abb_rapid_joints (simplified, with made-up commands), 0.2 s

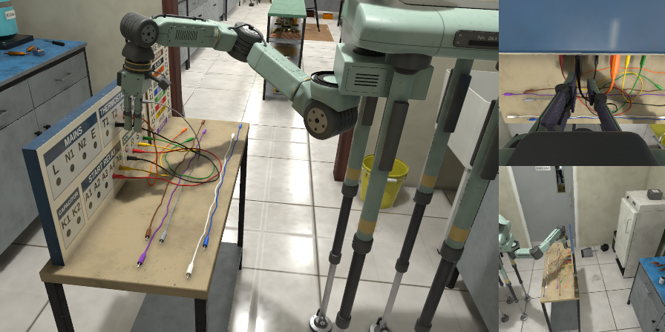R joints 44 111 -78 96 106 -95 55, 748 69 978, 14 0 -99, 0 -100 0, 18. Torso joints 595. Base. Camera 364 1019 1410, 6 -87 -49, -99 -10 4
MoveAbsJ [44.0,110.9,-77.5,96.2,105.6,-94.7,55.4], v10, fine, tool0;
g_MoveTo 18.5;
Set_torso [595.2];
Set_base [0.0,0.0,0.0];

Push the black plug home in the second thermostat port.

MoveAbsJ [43.7,110.3,-78.0,95.4,102.1,-92.5,54.6], v50, fine, tool0;
g_MoveTo 18.4;
Set_base [-0.6,0.0,0.0];
